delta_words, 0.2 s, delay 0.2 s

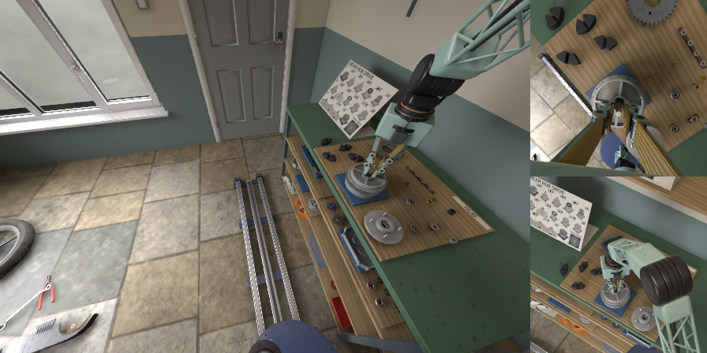R 419 514 462, 0 100 -1, 84 0 -54, 18. Camera 646, 0 77 64, 100 0 0

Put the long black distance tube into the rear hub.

R down 5 tipaway 0 close 8
